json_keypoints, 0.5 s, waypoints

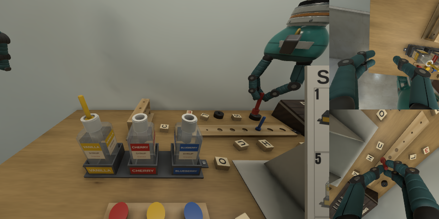R 475 -268 176, 6 5 -100, 73 68 8, 0, tips 0 -7 145, 12 11 148, -12 6 146. L 440 367 259, 0 0 -100, 8 -100 0, 40, tips 0 29 145, 12 -28 147, -12 -28 146. Base. Head 0 30. Camera 198 0 287, 87 0 -50, 0 -100 0
{"right": {"points": [467.6, -273.8, 295.2, 467.8, -274.5, 174.8, 482.3, -260.9, 176.4], "thumb": [0.0, -7.5, 145.5], "index": [11.5, 10.9, 147.8], "middle": [-11.5, 5.5, 145.7]}, "left": {"points": [440.4, 366.9, 379.2, 442.6, 336.9, 259.2, 438.0, 396.8, 259.2], "thumb": [0.0, 29.1, 145.4], "index": [11.5, -27.9, 146.7], "middle": [-11.5, -28.1, 146.5]}, "base": [0.0, 0.0, 0.000], "head": [0.000, 0.519]}

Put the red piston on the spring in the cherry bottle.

{"right": {"points": [421.1, -95.2, 346.6, 419.8, -94.8, 226.2, 434.4, -81.2, 227.7], "thumb": [0.0, -3.3, 143.6], "index": [11.5, 4.2, 145.3], "middle": [-11.5, 6.1, 145.6]}, "left": {"points": [440.5, 366.9, 378.5, 442.7, 336.7, 258.5, 438.0, 396.9, 258.4], "thumb": [0.0, 29.2, 145.3], "index": [11.5, -28.3, 146.8], "middle": [-11.5, -28.7, 146.4]}, "head": [-0.002, 0.519]}
